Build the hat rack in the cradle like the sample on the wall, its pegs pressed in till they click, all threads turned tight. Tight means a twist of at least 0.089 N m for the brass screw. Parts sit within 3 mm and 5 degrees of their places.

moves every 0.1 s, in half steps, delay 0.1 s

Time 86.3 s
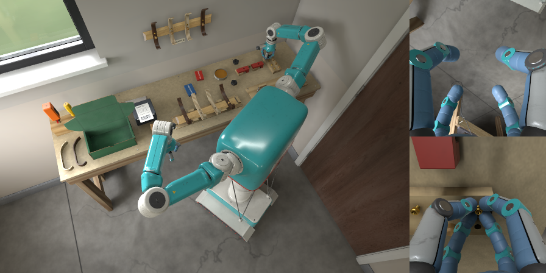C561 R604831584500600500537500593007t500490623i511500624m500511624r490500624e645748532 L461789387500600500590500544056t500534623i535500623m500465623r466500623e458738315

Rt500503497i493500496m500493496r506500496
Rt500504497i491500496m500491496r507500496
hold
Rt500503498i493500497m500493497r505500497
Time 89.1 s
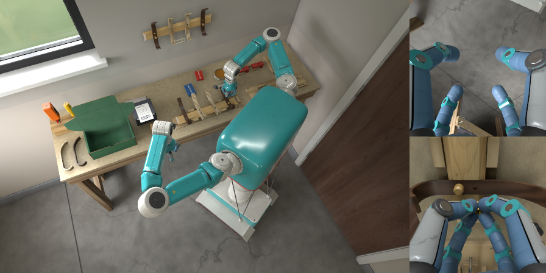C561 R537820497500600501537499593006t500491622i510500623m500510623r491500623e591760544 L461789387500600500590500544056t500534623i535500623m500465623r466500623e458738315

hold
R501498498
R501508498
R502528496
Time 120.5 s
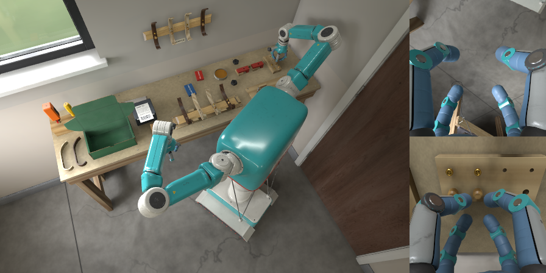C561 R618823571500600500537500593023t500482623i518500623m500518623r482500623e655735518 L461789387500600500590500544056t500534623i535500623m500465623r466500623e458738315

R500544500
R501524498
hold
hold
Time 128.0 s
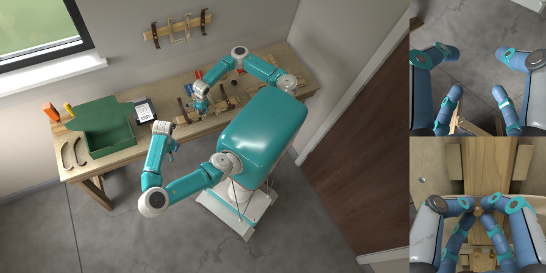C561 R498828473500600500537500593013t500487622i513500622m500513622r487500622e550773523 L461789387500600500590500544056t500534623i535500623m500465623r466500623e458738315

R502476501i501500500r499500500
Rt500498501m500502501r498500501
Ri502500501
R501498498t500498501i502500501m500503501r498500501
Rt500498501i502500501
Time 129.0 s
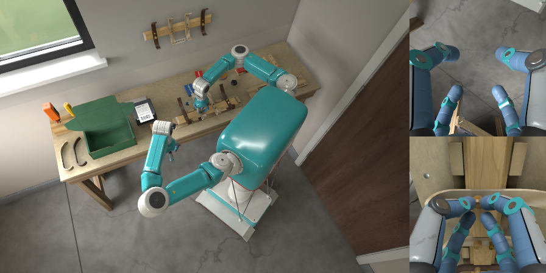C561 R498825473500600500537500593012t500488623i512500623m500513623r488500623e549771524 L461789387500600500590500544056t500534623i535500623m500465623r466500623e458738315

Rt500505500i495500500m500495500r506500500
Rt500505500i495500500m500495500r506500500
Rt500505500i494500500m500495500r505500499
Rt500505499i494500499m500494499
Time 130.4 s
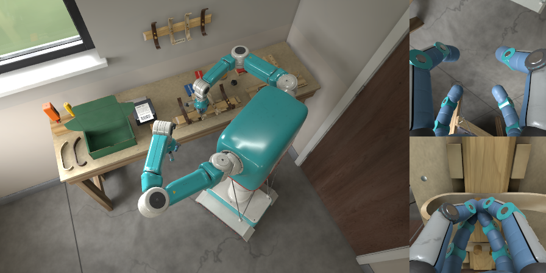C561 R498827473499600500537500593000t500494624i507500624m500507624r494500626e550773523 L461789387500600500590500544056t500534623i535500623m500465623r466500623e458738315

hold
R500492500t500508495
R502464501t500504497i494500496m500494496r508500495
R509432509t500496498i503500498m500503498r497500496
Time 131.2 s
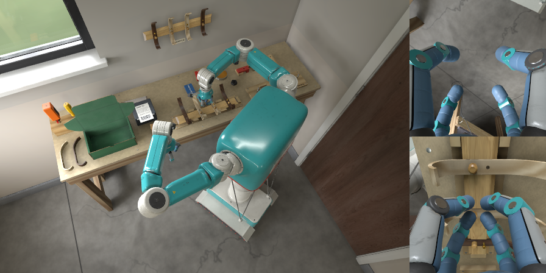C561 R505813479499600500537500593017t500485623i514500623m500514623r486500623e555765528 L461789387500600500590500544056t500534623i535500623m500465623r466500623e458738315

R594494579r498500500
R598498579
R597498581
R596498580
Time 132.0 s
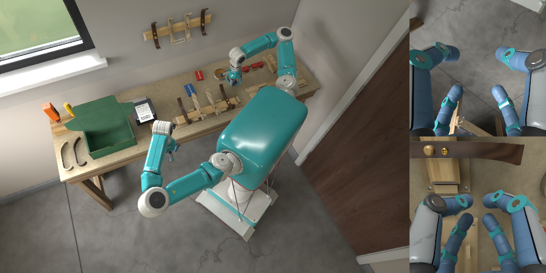C561 R546812514499600500537500593020t500484623i517500623m500517623r484500623e608759545 L461789387500600500590500544056t500534623i535500623m500465623r466500623e458738315

R596498580
R596496580501500498500
R596496580
R596498580
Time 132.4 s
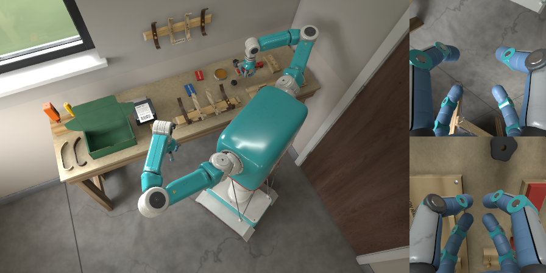C561 R570812533500600500537500593020t500484623i517500623m500517623r484500623e641746533 L461789387500600500590500544056t500534623i535500623m500465623r466500623e458738315

R596498580
R596498580
R595498582
R596498580e528476462
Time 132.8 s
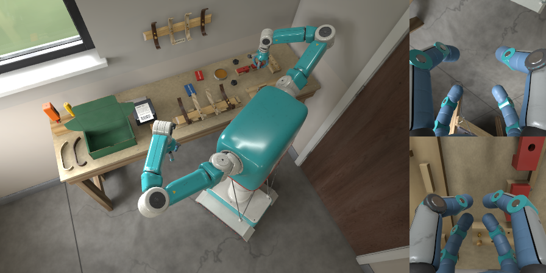C561 R588812548500600500537500593020t500484623i517500623m500517623r484500623e651737523 L461789387500600500590500544056t500534623i535500623m500465623r466500623e458738315

R593500577
R583508570
R571520558
R545534537
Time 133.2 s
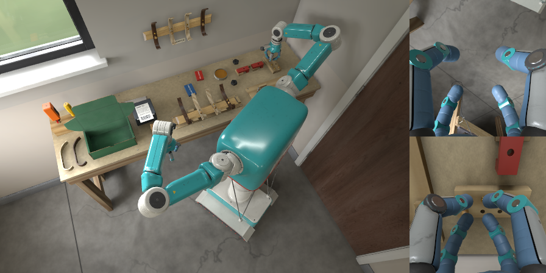C561 R607813564500600500537500593020t500484623i517500623m500517623r484500623e655733517 L461789387500600500590500544056t500534623i535500623m500465623r466500623e458738315

R520542518
R508528506
hold
R501498498
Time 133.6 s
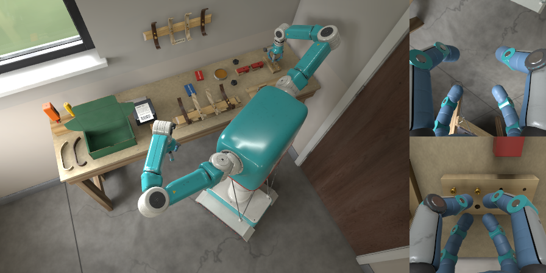C561 R612820568500600500537500593020t500484623i517500623m500517623r484500623e654735519 L461789387500600500590500544056t500534623i535500623m500465623r466500623e458738315

hold
hold
hold
R498522499
R498546499
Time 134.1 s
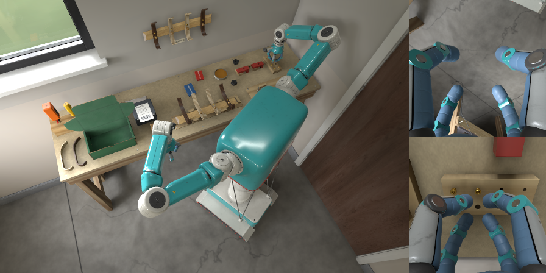C561 R611820568500600500537500593020t500484623i517500623m500517623r484500623e654735519 L461789387500600500590500544056t500534623i535500623m500465623r466500623e458738315

R500552500
R501544498
R501524498
hold
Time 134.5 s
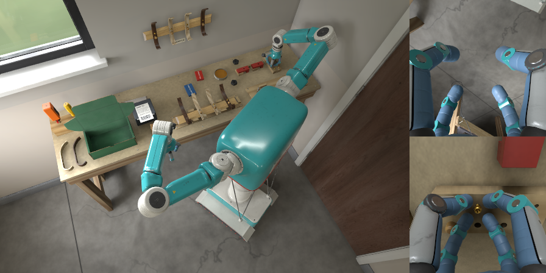C561 R611831568500600500537500593020t500484623i517500623m500517623r484500623e653738522 L461789387500600500590500544056t500534623i535500623m500465623r466500623e458738315

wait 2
Rt500505500i495500500m500495500r505500500
hold
R501500498t500505500i495500500m500495500r505500500
Rt500505500i495500500m500495500r505500500
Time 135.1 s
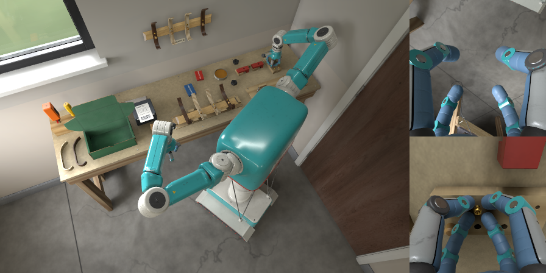C561 R611831568500600500537500593014t500487623i514500623m500514623r486500623e652739523 L461789387500600500590500544056t500534623i535500623m500465623r466500623e458738315

Rt500505500i495500500m500495500r505500500
Rt500505500i499500500m500494500r501500500
Rt500502499i495500498m500496498r504500498
Rt500504496i492500495m500492495r507500495
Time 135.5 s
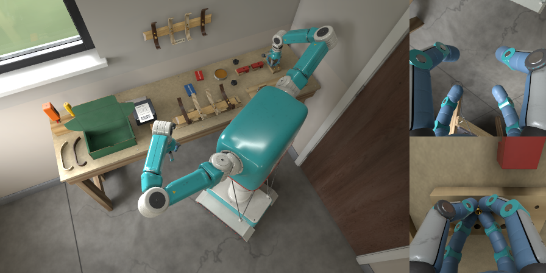C561 R611831568500600500537500593006t500491624i511500624m500510624r490500624e653739523 L461789387500600500590500544056t500534623i535500623m500465623r466500623e458738315

Ri493500496r507500496
Rm500493496
R500486500t500504498i495500497m500494497
R500464500
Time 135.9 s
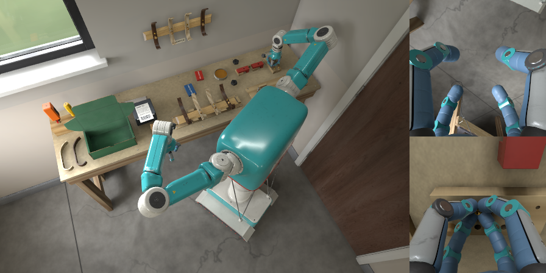C561 R611831568500600500537500593005t500491622i509500623m500509623r491500623e653738522 L461789387500600500590500544056t500534623i535500623m500465623r466500623e458738315

R489446491
R468440475
R443454455
R424478440
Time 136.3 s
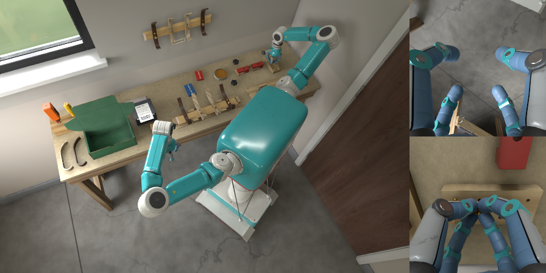C561 R608822565500600500537500593005t500491623i510500623m500509623r491500623e654736520 L461789387500600500590500544056t500534623i535500623m500465623r466500623e458738315

R409494429
R405498424
R403498424
R403498424
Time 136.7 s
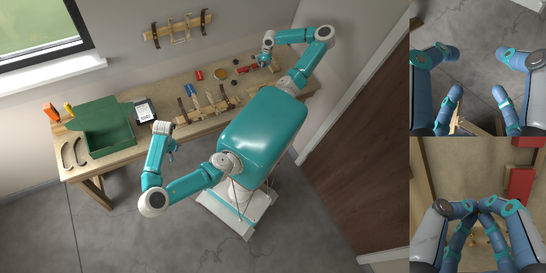C561 R589819551500600500537500593005t500491623i510500623m500509623r491500623e651739524 L461789387500600500590500544056t500534623i535500623m500465623r466500623e458738315

R403498424
R403498424e426552557
R403498424
R403498424
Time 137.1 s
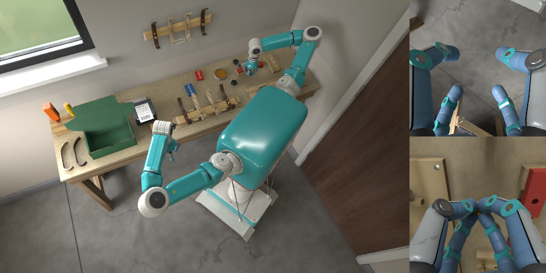C561 R568819535500600500537500593005t500491623i510500623m500509623r491500623e638750536 L461789387500600500590500544056t500534623i535500623m500465623r466500623e458738315

R404500422
R405498423
R404498422e372538517
R403498424499500502500i495499498r506499498e368530502
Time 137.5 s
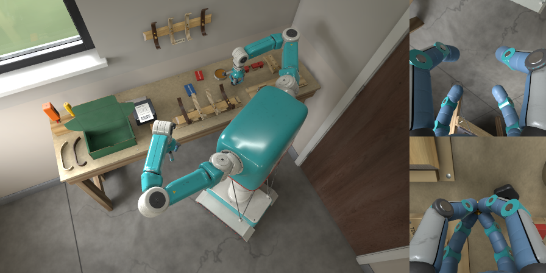C561 R547819518500600500537499593005t500491623i510500623m500509623r491500623e614761545 L461789387500600500590500544056t500534623i535500623m500465623r466500623e458738315

R403498424i495499498r506499498e367526489
R404498422t500505498i495499498r506499497
R404498422i494499498r506499497
R404498422i494499497r505499497
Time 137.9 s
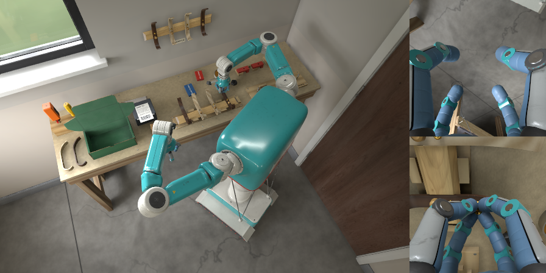C561 R525820502500600500537500593005t500491623i510500623m500509623r491500623e584767543 L461789387500600500590500544056t500534623i535500623m500465623r466500623e458738315

R407498423
R410498427i494499497r505499497
R423498437499500502500
R441498452i495499497r506499497
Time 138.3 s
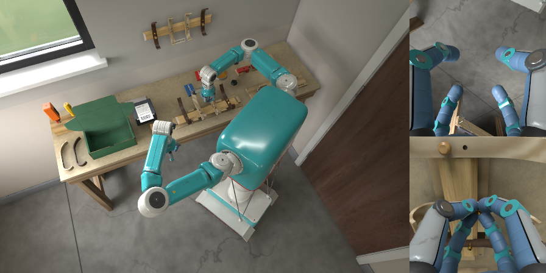C561 R504820485500600500537500593005t500491623i510500623m500510623r491500623e560769532 L461789387500600500590500544056t500534623i535500623m500465623r466500623e458738315

R464498468i495499497r506499497
R484496486i495499497r506499497
Ri495499497r506499497
Ri495499497r506499497
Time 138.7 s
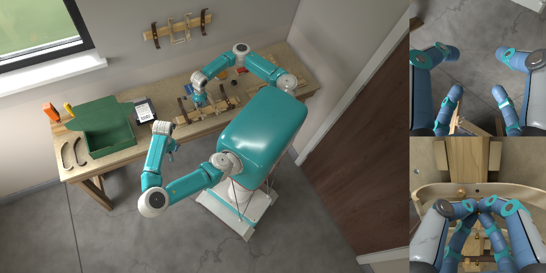C561 R495820478500600500537500593005t500491623i510500623m500510623r491500623e551769525 L461789387500600500590500544056t500534623i535500623m500465623r466500623e458738315

R503498499i495499498r506499498
R503510499i495499498r506499497
R503528497i495499498r506499497
R502536496i494499497r505499497
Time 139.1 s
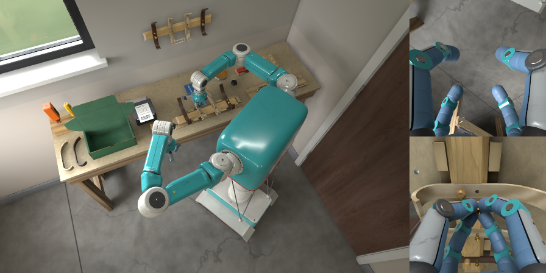C561 R495821478500600500537500593005t500491623i510500623m500510623r491500623e551770525 L461789387500600500590500544056t500534623i535500623m500465623r466500623e458738315

R501526498i494499497r505499497
R501518498i494499497r505499497
R503516499i494499497r505499497
R502512501i494499497r505499497
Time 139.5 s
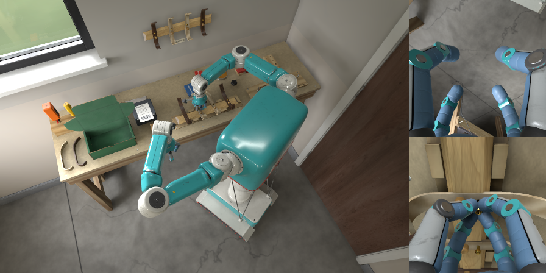C561 R495828478500600500537500593005t500491623i510500623m500510623r491500623e551774525 L461789387500600500590500544056t500534623i535500623m500465623r466500623e458738315

Ri494499498r505499498
Ri494499498r505499498
R501496498t500505497i495499497r505499497
Ri495499497r505499497
Ri495499497m500493496r505499497
Rt500503498i496499498m500495497r504499498
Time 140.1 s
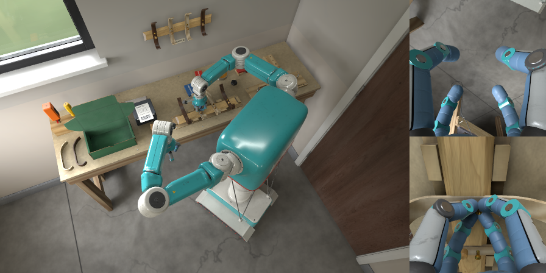C561 R495829478500600500537500593005t500491622i510500623m500510623r491500623e551775524 L461789387500600500590500544056t500534623i535500623m500465623r466500623e458738315

Rt500501499i499500499m500498499r501500499
Rt500499500i501500500m500501500r499500500
Rt500498500i502500500m500502500r498500500
Rt500497500i503500500m500503500r497500500
Rt500496500i504500500m500504500r496500500
Rt500493500i506500500m500506500r493500500
hold
Ri504500500
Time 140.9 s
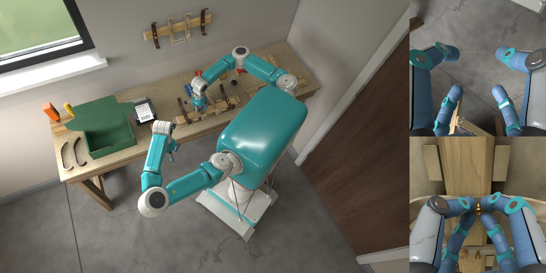C561 R495829478500600500537500593016t500486623i515500623m500515623r486500623e551775524 L461789387500600500590500544056t500534623i535500623m500465623r466500623e458738315

Rt500498501
hold
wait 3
R500492500
R500468500
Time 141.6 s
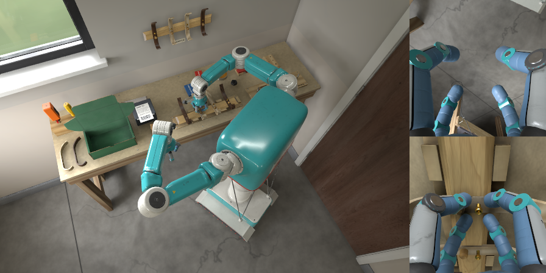C561 R495829478500600500537500593024t500481624i518500623m500518623r482500623e551775524 L461789387500600500590500544056t500534623i535500623m500465623r466500623e458738315

R504444502
R517426510
R536424523
R563444541
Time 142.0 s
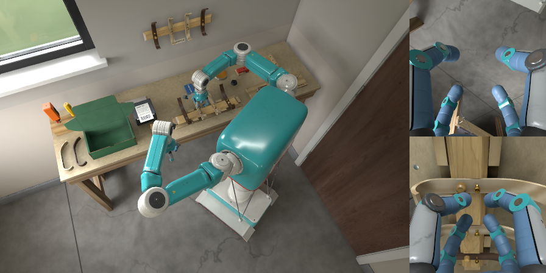C561 R498817480499600500537501593024t500481624i518500623m500518623r482500623e552769526 L461789387500600500590500544056t500534623i535500623m500465623r466500623e458738315

R587472556
R600490566
R605498569
R605498569501500498500
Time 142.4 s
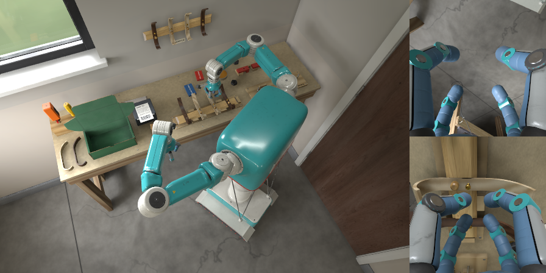C561 R516812492499600500537501593024t500481624i518500623m500518623r482500623e569765537 L461789387500600500590500544056t500534623i535500623m500465623r466500623e458738315

R605498569
R602498570
R604498571
R606498572
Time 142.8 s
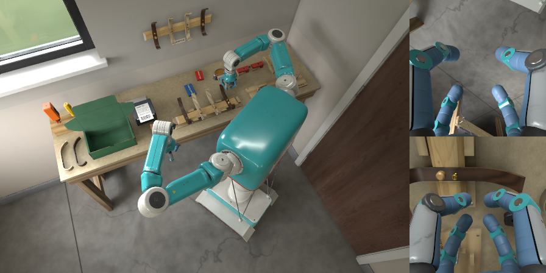C561 R539812508499600500537500593024t500481624i518500623m500518623r482500623e597763545 L461789387500600500590500544056t500534623i535500623m500465623r466500623e458738315

R607498570
R605498569
R604496571
R604496571
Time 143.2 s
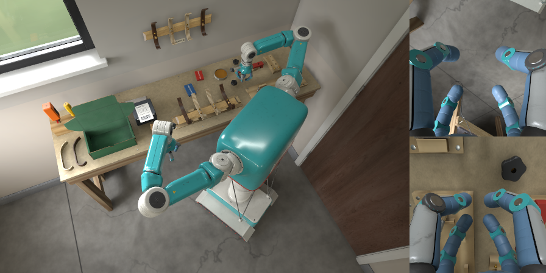C561 R562812523500600500537500593024t500481624i518500623m500518623r482500623e629754541 L461789387500600500590500544056t500534623i535500623m500465623r466500623e458738315

R604498571
R604498571501500498500
R606496572e558442425
R604496571
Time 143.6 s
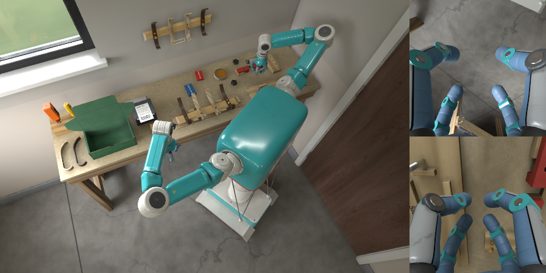C561 R585812538500600500537500593024t500481624i518500623m500518623r482500623e650738524 L461789387500600500590500544056t500534623i535500623m500465623r466500623e458738315

R604498571
R604498571
R602500570
R593508561
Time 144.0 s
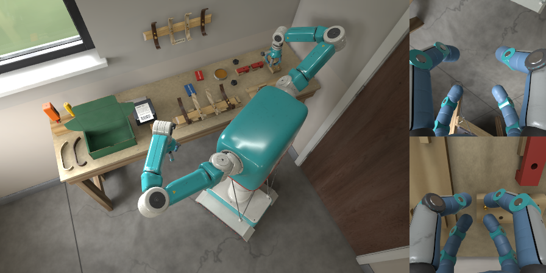C561 R607812553500600500537500593024t500481624i518500623m500518623r482500623e658729511 L461789387500600500590500544056t500534623i535500623m500465623r466500623e458738315

R577518552
R553532534
R526540516 L500498500
R510528507
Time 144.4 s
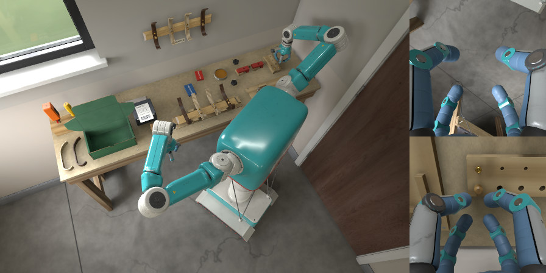C561 R622817563500600500537500593024t500481623i518500623m500518623r482500623e658729510 L461789387500600500590500544056t500534623i535500623m500465623r466500623e458738315

hold
hold
R499498497
R499502497
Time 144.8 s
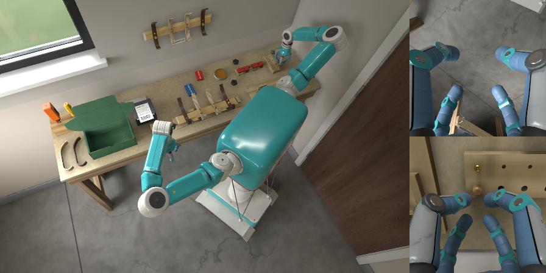C561 R622820563500600500537500593024t500481623i518500623m500518623r482500623e658730512 L461789387500600500590500544056t500534623i535500623m500465623r466500623e458738315

R498522499
R498544499
R499550497
R501542498
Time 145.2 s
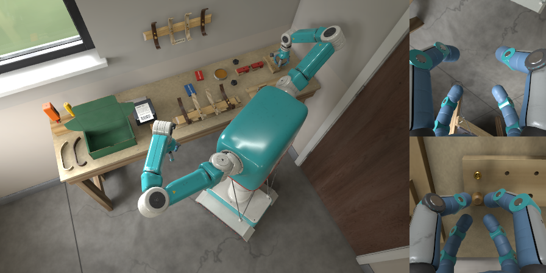C561 R622827563500600500537500593024t500481623i518500623m500518623r482500623e657732514 L461789387500600500590500544056t500534623i535500623m500465623r466500623e458738315

R501522498
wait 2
R500498500
Rt500505500i497500501m500496500r503500501
Rt500506500i496500501m500495500r504500501
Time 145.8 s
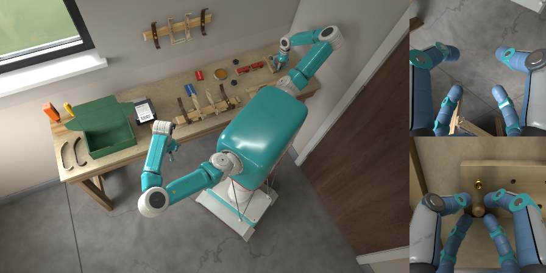C561 R622831563500600500537500593024t500481623i518500623m500518623r482500623e656734517 L461789387500600500590500544056t500534623i535500623m500465623r466500623e458738315

Rt500506500i495500500m500495500r505500500
Rt500504500i494500500m500495500r506500500
Rt500505497i492500496m500492496r508500496
Rt500510494i486500492m500485492r514500492
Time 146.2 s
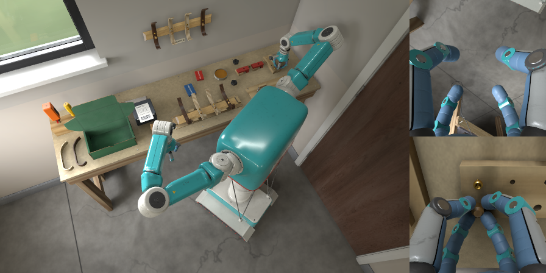C561 R622831563500600500537500593013t500488624i514500624m500513624r486500624e656734517 L461789387500600500590500544056t500534623i535500623m500465623r466500623e458738315

Rt500513492i483500489m500482489r518500489
Rm500482489
R501494498
R500474500
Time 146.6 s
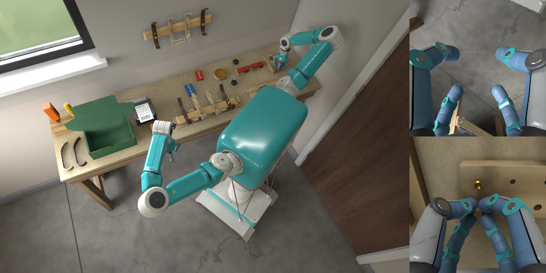C561 R622831563500600500537500593009t500490622i511500622m500511622r489500622e656734517 L461789387500600500590500544056t500534623i535500623m500465623r466500623e458738315

R496450498
R477442483
R452448465e510492483
R426470449
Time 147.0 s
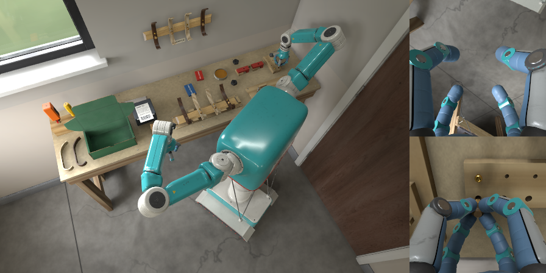C561 R620823562500600500537500593009t500490622i511500622m500511622r489500622e657731513 L461789387500600500590500544056t500534623i535500623m500465623r466500623e458738315

R408488437
R400496429
R398498428
R398498428
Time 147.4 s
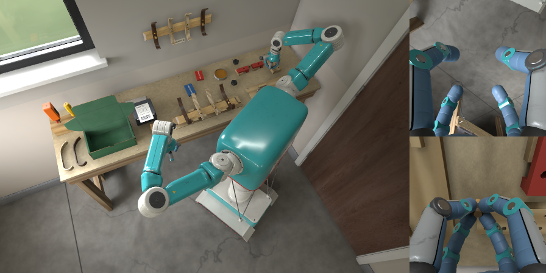C561 R601819549500600500537500593009t500490622i511500622m500511622r489500622e656732515 L461789387500600500590500544056t500534623i535500623m500465623r466500623e458738315

R397498427
R398498430
R398498430
R398498428
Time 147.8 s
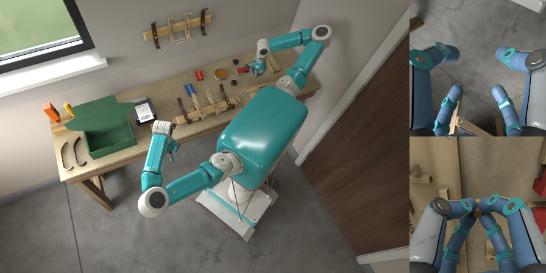C561 R579819534501600500536499593009t500490622i511500622m500511622r489500622e647742529 L461789387500600500590500544056t500534623i535500623m500465623r466500623e458738315

R398496428e393566564
R398496428499500502500
R398498428t500512493i485500491r517500489
R398498428
